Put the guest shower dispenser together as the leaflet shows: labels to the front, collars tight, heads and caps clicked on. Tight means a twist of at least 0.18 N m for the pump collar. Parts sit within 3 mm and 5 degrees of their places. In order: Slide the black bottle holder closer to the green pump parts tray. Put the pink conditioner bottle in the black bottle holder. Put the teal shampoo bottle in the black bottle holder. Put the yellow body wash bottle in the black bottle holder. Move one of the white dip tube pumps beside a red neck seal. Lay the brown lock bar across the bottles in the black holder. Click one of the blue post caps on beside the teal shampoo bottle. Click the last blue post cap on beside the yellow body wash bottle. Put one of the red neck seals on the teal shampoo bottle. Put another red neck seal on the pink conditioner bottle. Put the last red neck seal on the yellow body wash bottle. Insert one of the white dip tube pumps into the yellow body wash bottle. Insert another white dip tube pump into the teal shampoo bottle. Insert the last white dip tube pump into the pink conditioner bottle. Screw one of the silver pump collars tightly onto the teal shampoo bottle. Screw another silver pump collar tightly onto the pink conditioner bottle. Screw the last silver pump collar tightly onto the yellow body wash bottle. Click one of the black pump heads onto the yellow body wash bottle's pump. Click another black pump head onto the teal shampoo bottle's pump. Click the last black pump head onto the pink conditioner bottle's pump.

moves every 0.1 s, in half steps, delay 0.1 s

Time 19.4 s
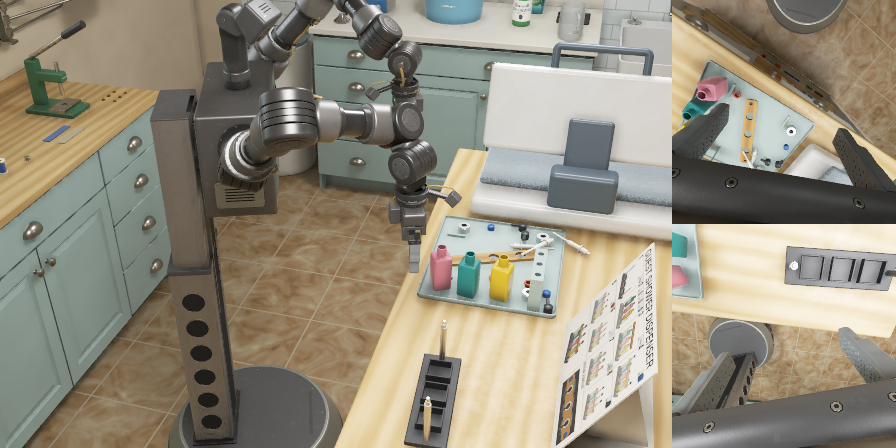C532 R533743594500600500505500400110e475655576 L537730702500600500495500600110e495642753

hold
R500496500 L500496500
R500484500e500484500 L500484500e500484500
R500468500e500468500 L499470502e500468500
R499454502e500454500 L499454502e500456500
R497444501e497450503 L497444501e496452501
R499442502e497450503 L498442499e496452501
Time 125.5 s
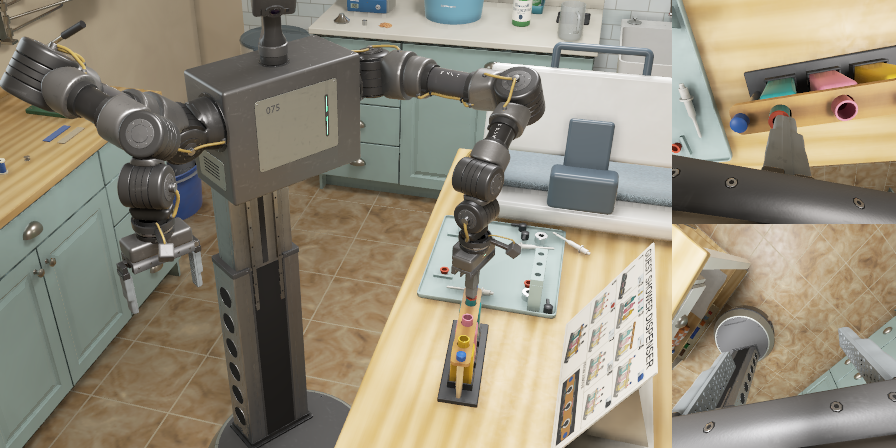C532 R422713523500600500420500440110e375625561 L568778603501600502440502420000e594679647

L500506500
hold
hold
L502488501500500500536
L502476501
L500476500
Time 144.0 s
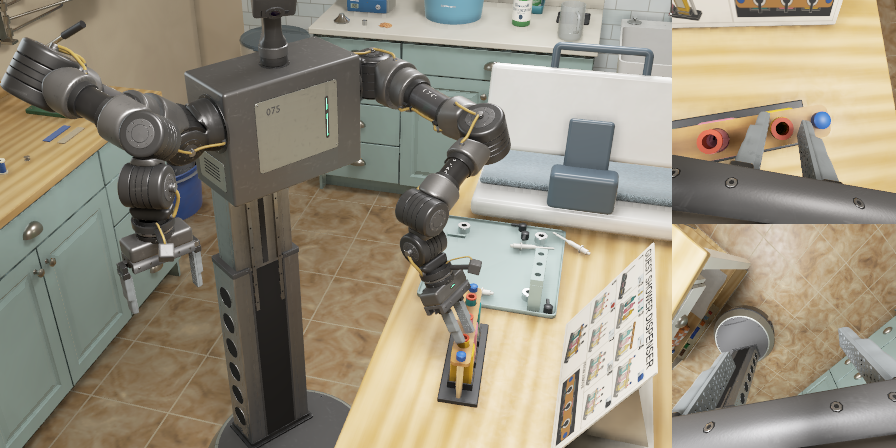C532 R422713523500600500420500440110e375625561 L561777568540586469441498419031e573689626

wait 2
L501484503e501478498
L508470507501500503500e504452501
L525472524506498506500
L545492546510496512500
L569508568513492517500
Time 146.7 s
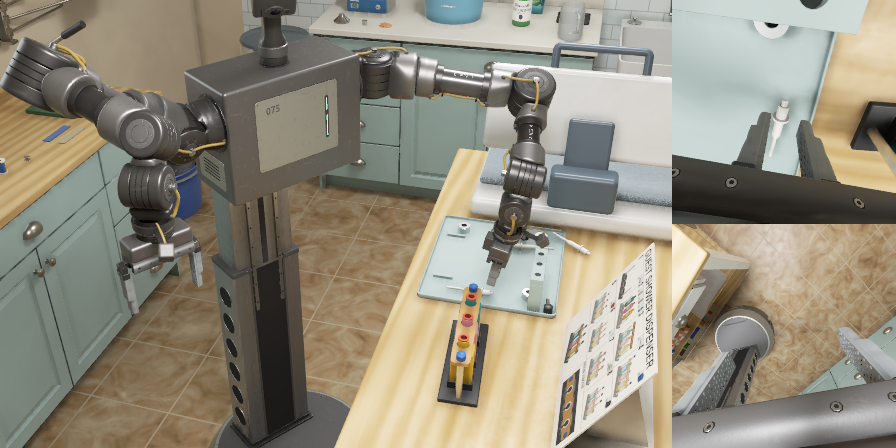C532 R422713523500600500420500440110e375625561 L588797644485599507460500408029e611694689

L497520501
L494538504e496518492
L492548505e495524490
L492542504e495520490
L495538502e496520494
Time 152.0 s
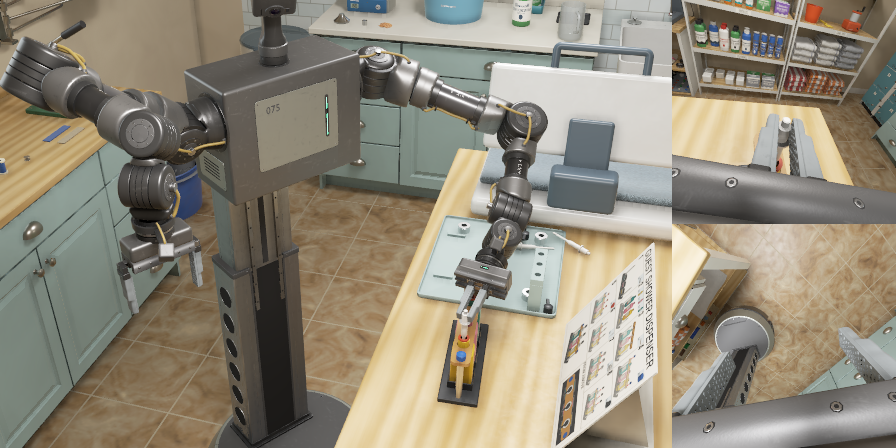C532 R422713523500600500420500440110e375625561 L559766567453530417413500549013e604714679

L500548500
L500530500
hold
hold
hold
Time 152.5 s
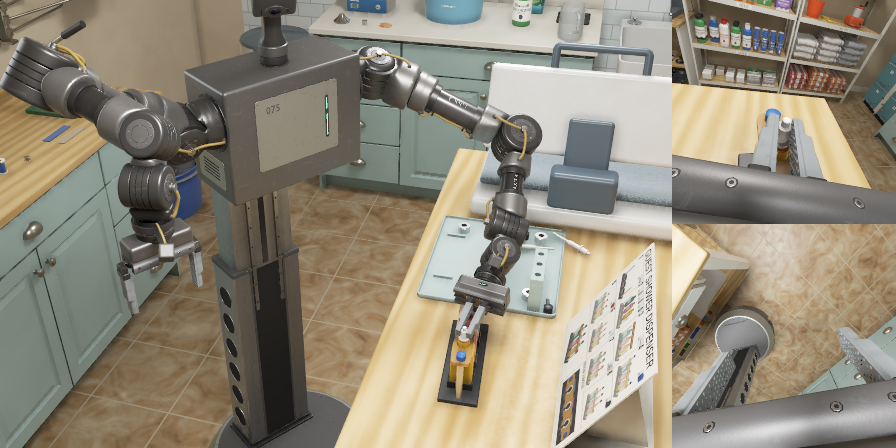C532 R422713523500600500420500440110e375625561 L559774567453530417413500549013e602719678

L500500500500500500515
L500500500500500500509
hold
hold
hold
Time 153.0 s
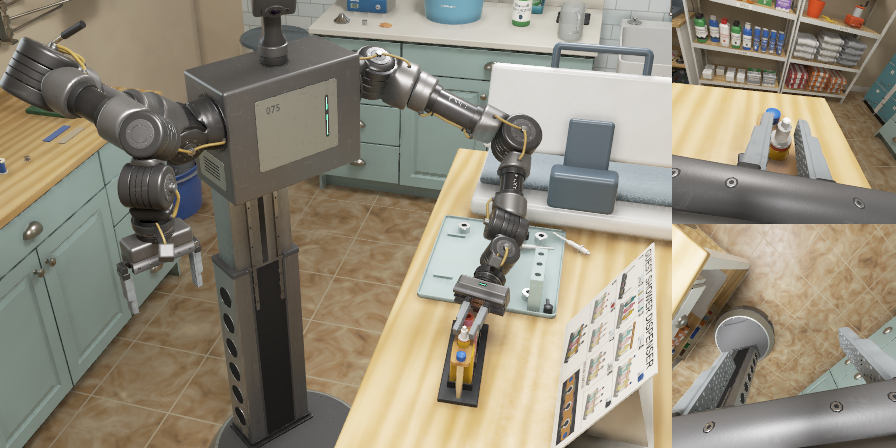C532 R422713523500600500420500440110e375625561 L559774567454530417413500549022e602719678

hold
L501490503
L503474503
L519470519505494498507
L545482546513486492500
L570498576523478489500e532448571
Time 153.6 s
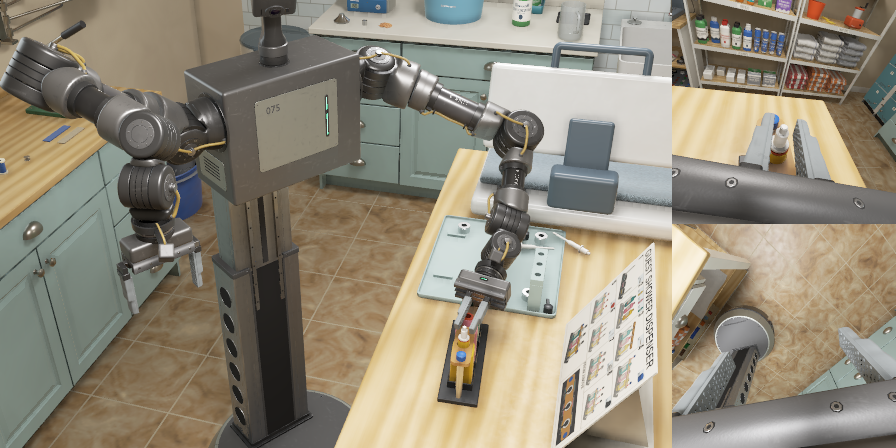C532 R422713522500600500420500440110e375625561 L561770569456533416411500546022e605714683

L588508598530472487500e531440584
L595512607534470489500e525440590
L599514610536468489500e518444592
L599514610535468491500e512444585
L598516612537468492500
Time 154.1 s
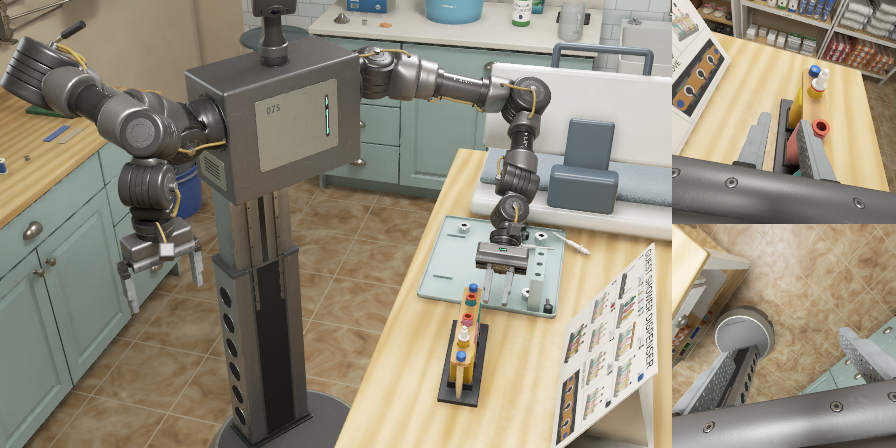C532 R422712523500600500420500440110e375625561 L584772594481558420403500523029e611700705

L600514613538468495500
L599514614537468496500
L596516616536468500500
L596520616537466503500
L595526615539466503500e496472528
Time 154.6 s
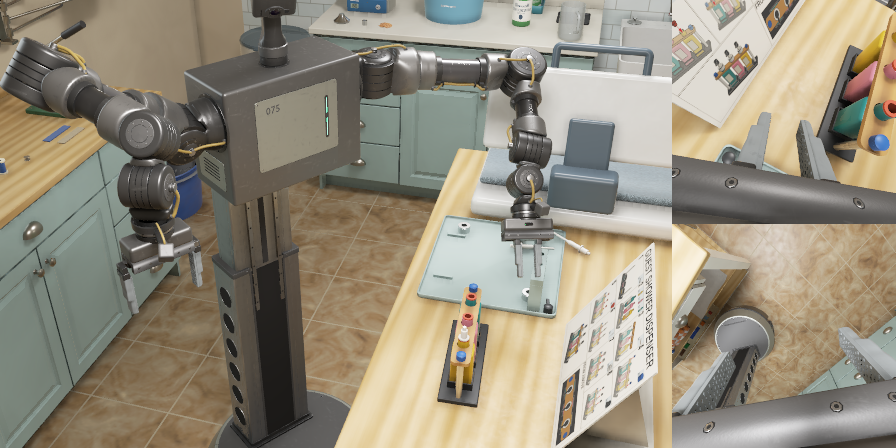C532 R422713523500600500420500440110e375625561 L608776623503580440400500495029e610691721

L593530612538468505500
L593534614538468507500
L592536616537466509500
L590536615536466511500
L588536615536468513500
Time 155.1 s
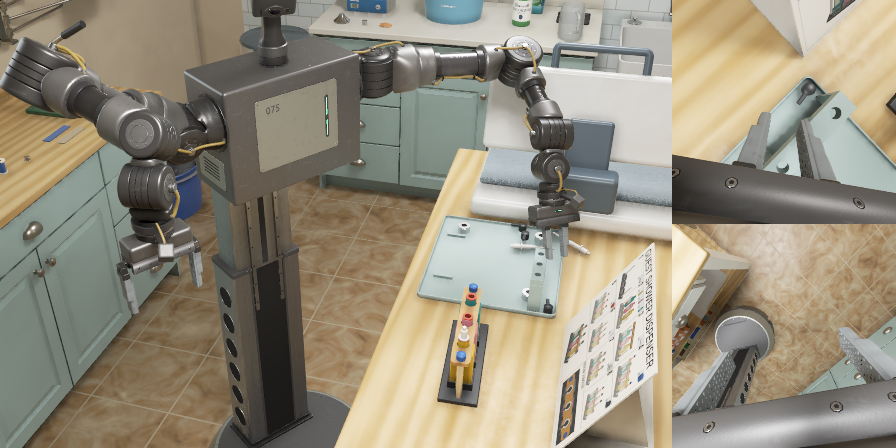C532 R422713523500600500420500440110e375625561 L631784651510595469405500467029e609688725

L586536614534468517500e509502463
L586536614534468519500e511506446
L584532609532468518500
L579532605530470517500
L563528584524474515500
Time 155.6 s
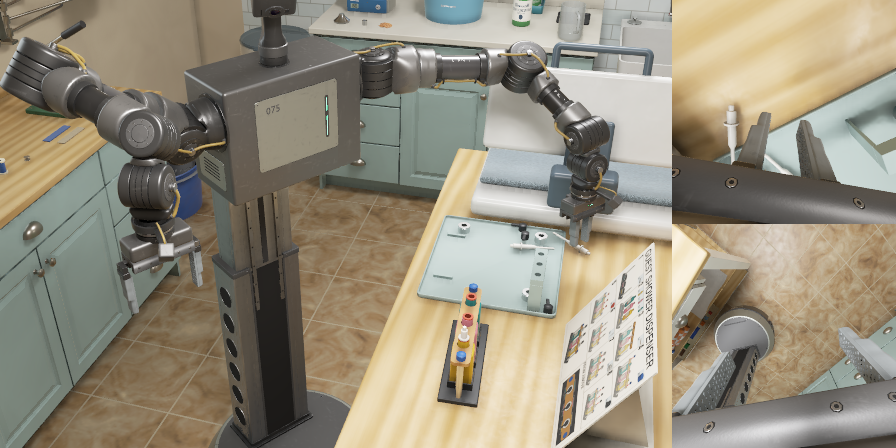C532 R422713523500600500420500440110e375625561 L652792679500600498418499443029e611691712

L539526550514484509500
L518522521507492505500
L507518511
L504510506
hold
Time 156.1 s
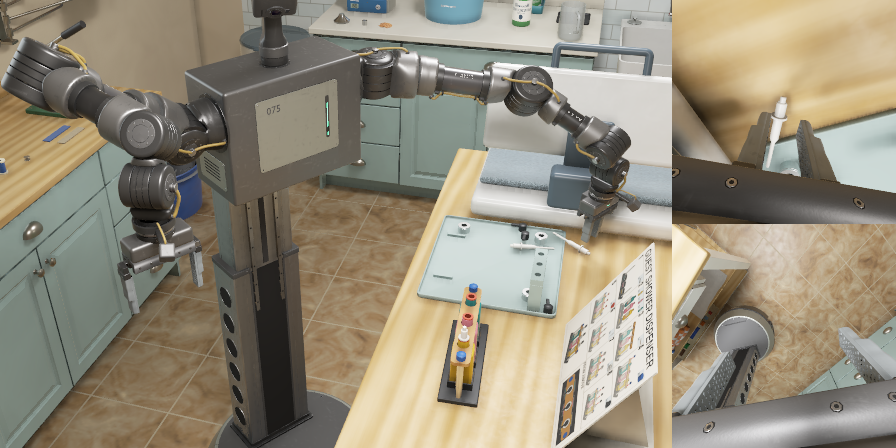C532 R422713523500600500420500440110e375625561 L659798689493600507424499435029e611698701

hold
hold
L497520501502498501500
L497540503
L496548505
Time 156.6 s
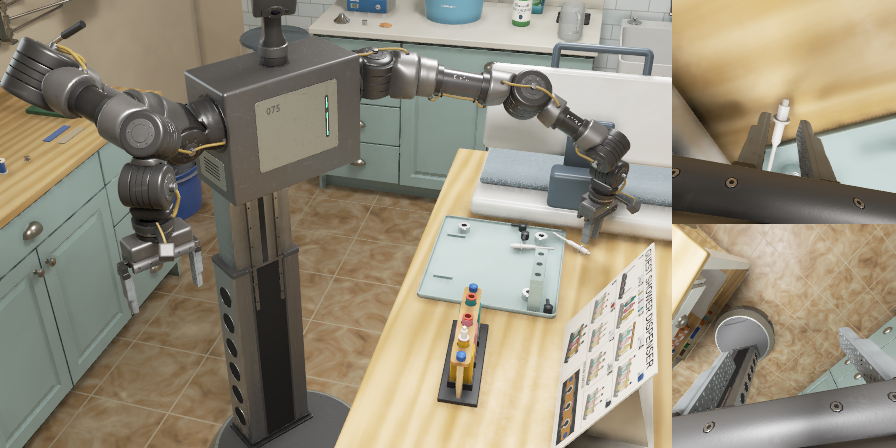C532 R422713523500600500420500440110e375625561 L659802690493599508425500434029e610702698

L497544503
L497538503
L497532501
L499518502
hold
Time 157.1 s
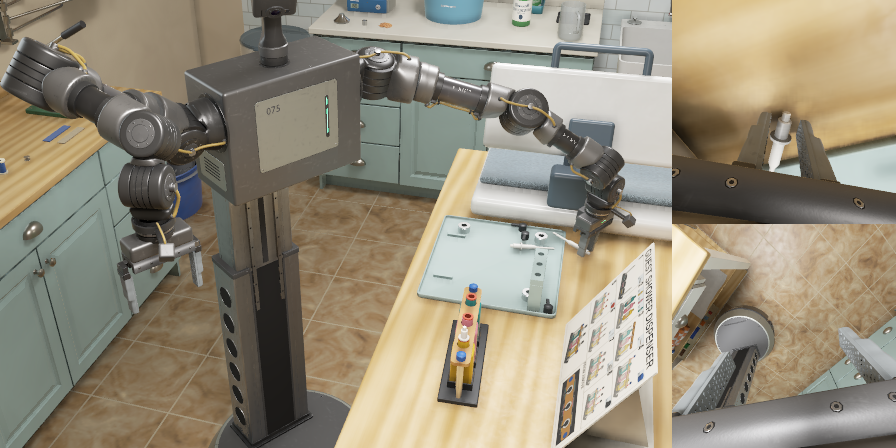C532 R422713523500600500420500440110e375625561 L659811691493599508425500434029e608710695

L500500500
L500498500498500499472
hold
hold
hold
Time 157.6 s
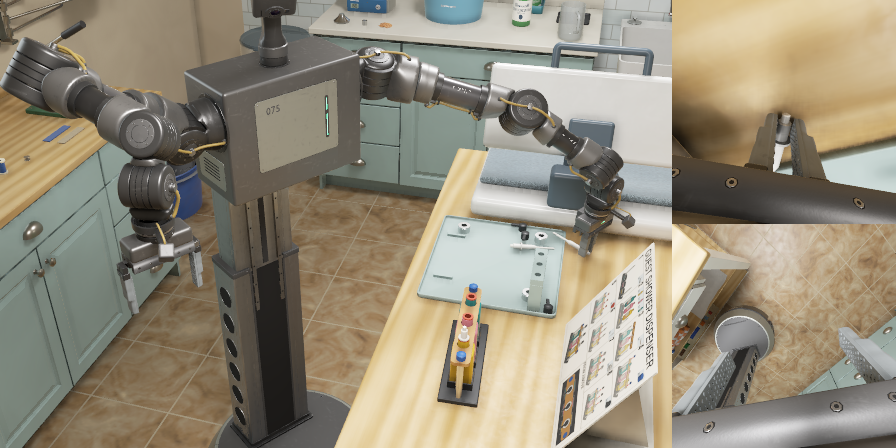C532 R422713523500600500420500440110e375625561 L659811691493600507425500434013e609709696

L500500500
hold
hold
L498486499
L492470493497502497500
L478458477490508492500e510442589
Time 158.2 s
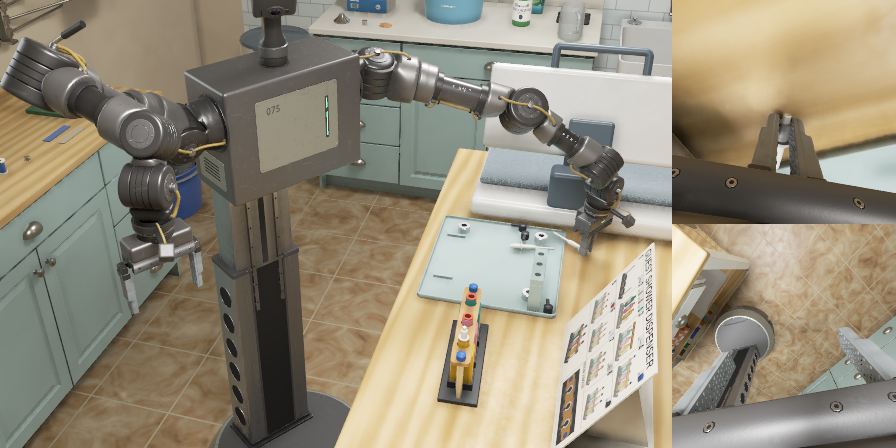C532 R422713522500600500420500440110e375625561 L658808690494600507425500434013e610705699

L463456461483512488500e504448614
L451448446474518482500e494456628
L438438431468522478500e483458630
L427428418462526476500
L419426411459526477500
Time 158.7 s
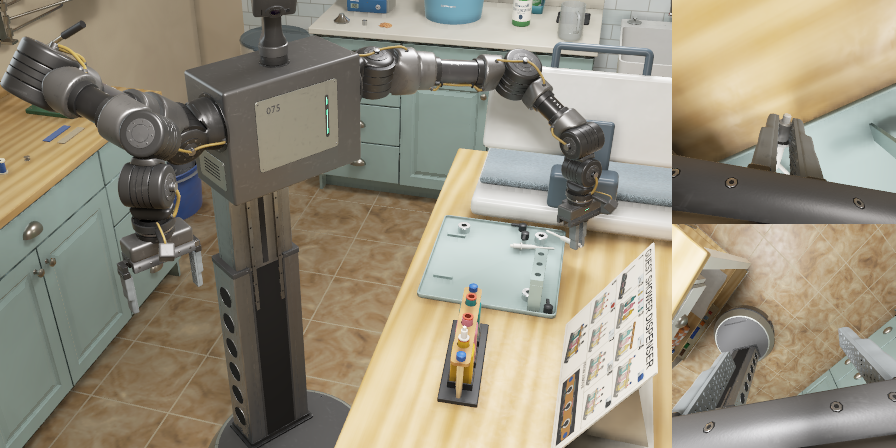C532 R422712523500600500420500440110e375625561 L645794676510598485415501447013e608694729

L417428411456526480500
L417428411456528482500
L417426413455528484500
L416426414454528486500
L414426414453528487500
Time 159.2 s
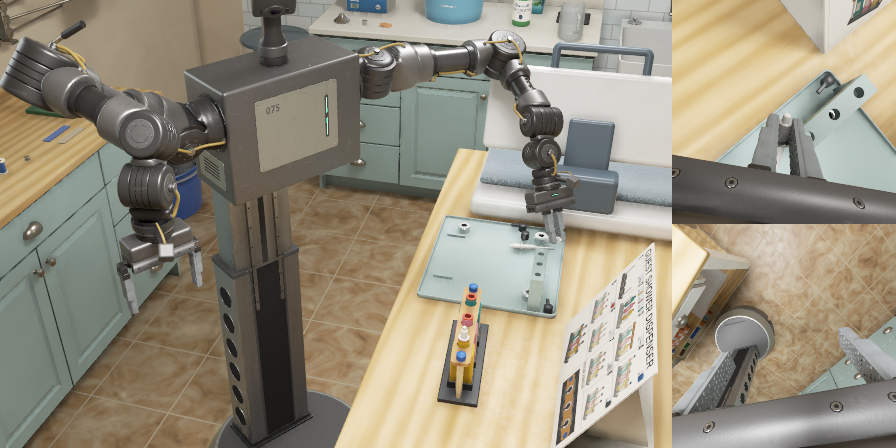C532 R422713523500600500420500440110e375625561 L623774652518581444405500470013e602690746

L412426413453528489500
L410424412452528491500
L410424412451528493500
L412428415453528496500
L409434416452528498500
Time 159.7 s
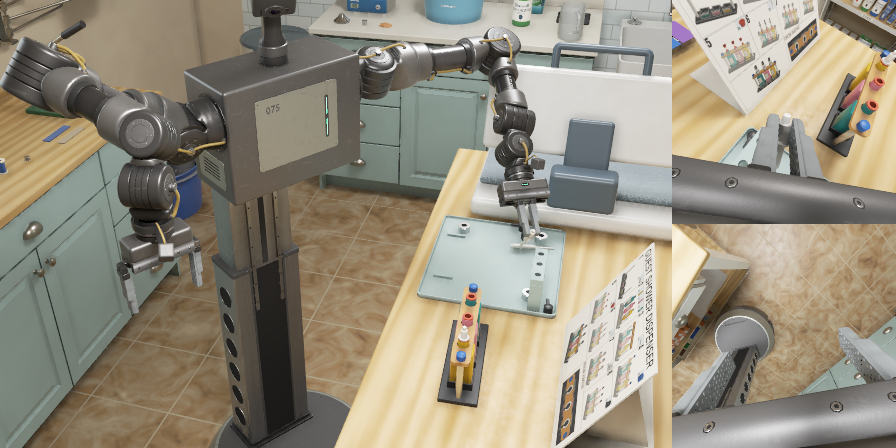C532 R422713523500600500420500440110e375625561 L603756633508555417400500491013e600691748

L405442415451528499500e521528454
L403458414451528501500
L402472412453528502500
L398488412454526505500
L409496422459524507500
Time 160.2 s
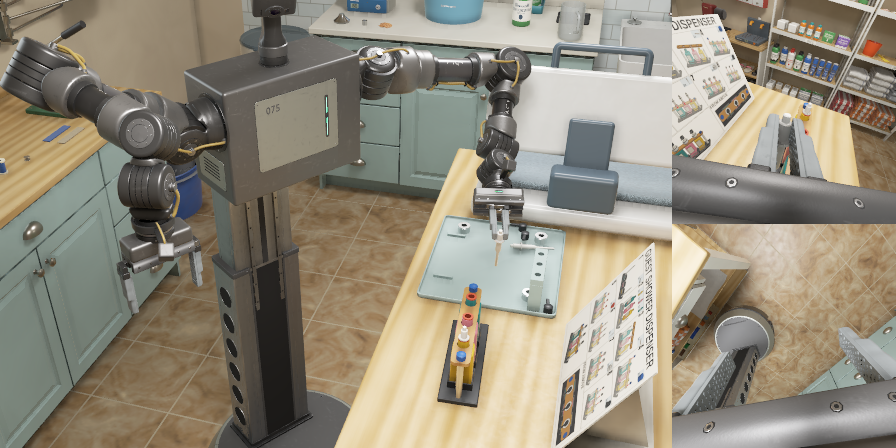C532 R422713523500600500420500440110e375625561 L579746611486517403401500515013e606703731

L432500446470518506500
L458500468480510503500
L474498482489506502500
L484500490493504502500
hold
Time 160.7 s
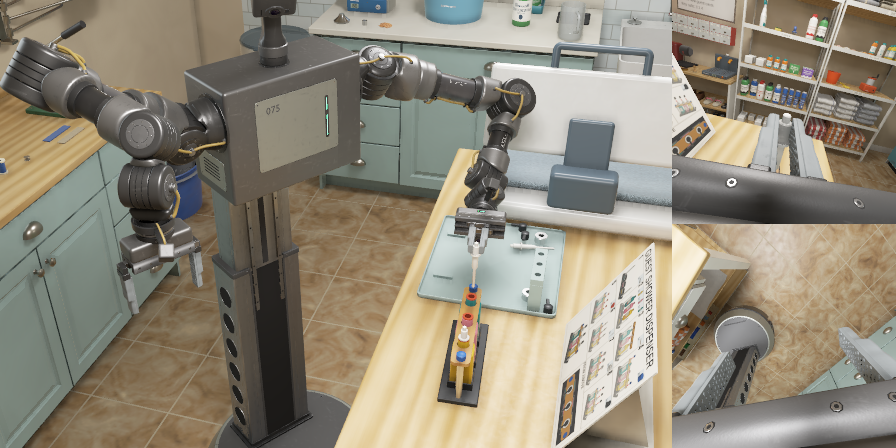C532 R422713523500600500420500440110e375625561 L568746603476500403403500524013e606714720

hold
hold
hold
L500520500504500499500
L501540498510500497500e502502488
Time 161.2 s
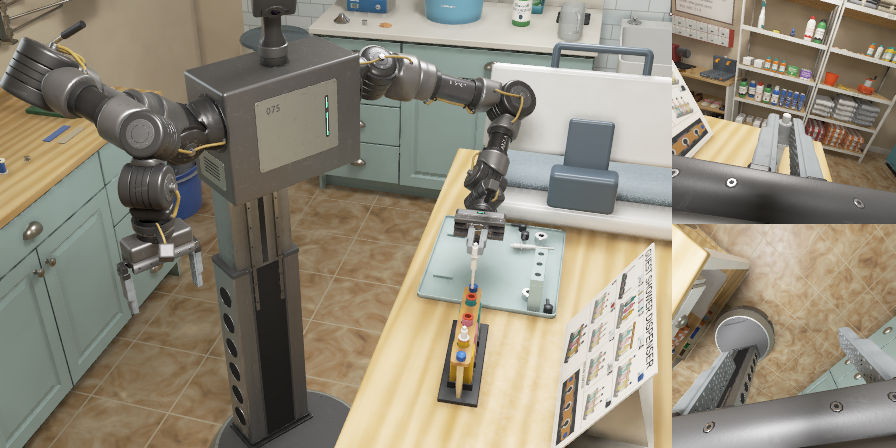C532 R422713523500600500420500440110e375625561 L568747602476501403403500524013e606714719

L501556498510500497500
L501558498
L500562500
L497560501
L499560502
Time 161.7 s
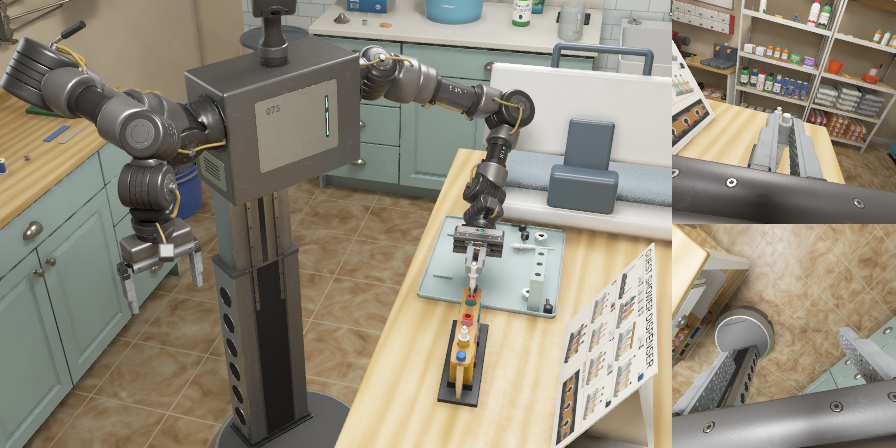C532 R422713523500600500420500440110e375625561 L568762602476505403403500524013e604720715

L499558502
L500556500
L500548500
L500528500
L500512500
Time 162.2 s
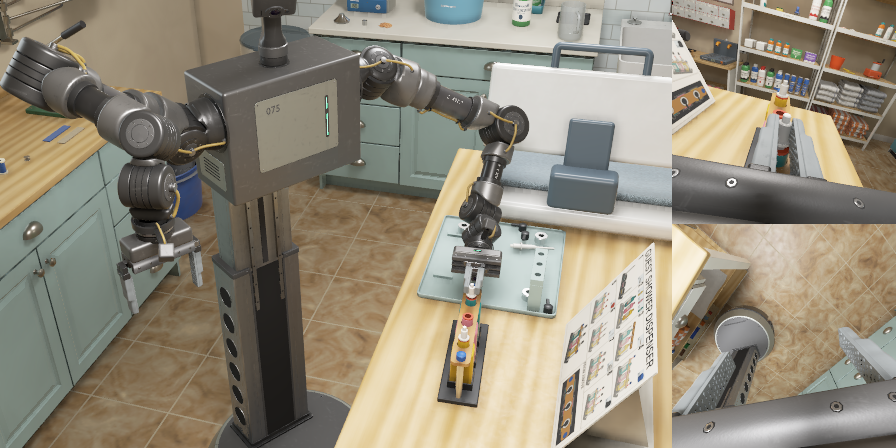C532 R422713523500600500420500440110e375625561 L568774602476505403403500524013e601728713

L500500500
hold
hold
L500500500500500500514
L500500500500500500509
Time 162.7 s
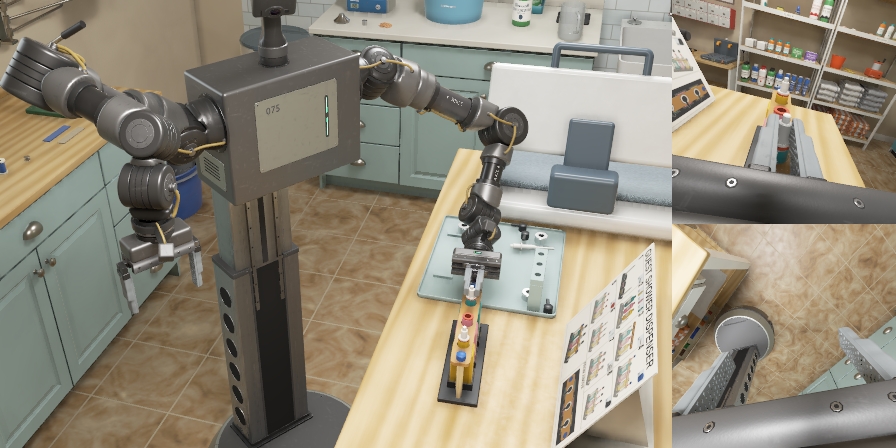C532 R422713523500600500420500440110e375625561 L568774602476505403403500524013e601728713

hold
hold
L501490503
L502474505502498501500
L513474522509486499507e510470525
